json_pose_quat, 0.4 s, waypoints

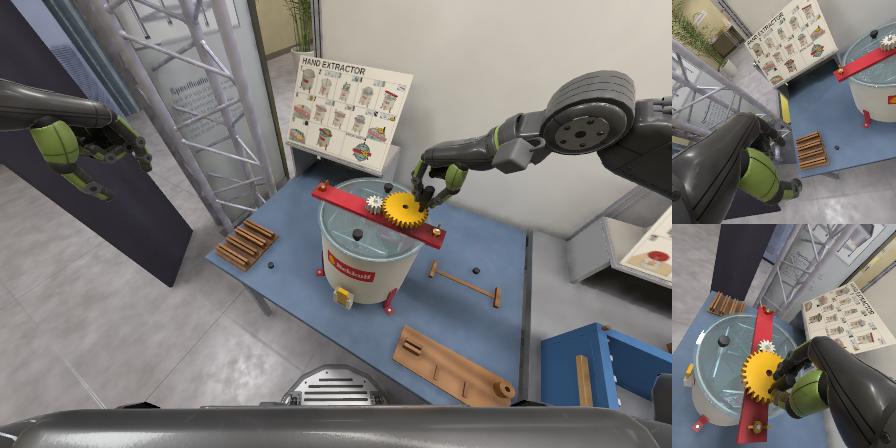R 413 -174 1098, 0 8 -100, 77 64 5, 10, tips 15 32 124, 24 56 125, 7 57 125, -10 43 56, -22 42 51. L 357 301 1193, -1 0 -100, -96 27 1, 33, tips 15 -14 124, 15 -80 125, 6 -44 74, -10 -40 66, -21 -39 59. Base. Camera 99 0 1396, 64 0 -77, 0 -100 0
{"right": {"position": [0.413, -0.174, 1.098], "rotation": [0.018, -0.425, -0.904, -0.038], "gripper": 0.010, "thumb": [0.015, 0.032, 0.124], "index": [0.024, 0.056, 0.125], "middle": [0.007, 0.057, 0.125], "ring": [-0.010, 0.043, 0.056], "little": [-0.022, 0.042, 0.051]}, "left": {"position": [0.357, 0.301, 1.193], "rotation": [0.001, 0.603, -0.798, -0.003], "gripper": 0.033, "thumb": [0.015, -0.014, 0.124], "index": [0.015, -0.080, 0.125], "middle": [0.006, -0.044, 0.074], "ring": [-0.010, -0.040, 0.066], "little": [-0.021, -0.039, 0.059]}, "base": [0.000, 0.000, 0.000]}

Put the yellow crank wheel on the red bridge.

{"right": {"position": [0.413, -0.173, 1.097], "rotation": [0.020, -0.432, -0.901, -0.038], "gripper": 0.000, "thumb": [0.015, 0.044, 0.121], "index": [0.022, 0.051, 0.123], "middle": [0.006, 0.049, 0.120], "ring": [-0.011, 0.042, 0.056], "little": [-0.021, 0.042, 0.051]}, "left": {"gripper": 0.032, "ring": [-0.010, -0.040, 0.065], "little": [-0.022, -0.040, 0.059]}}
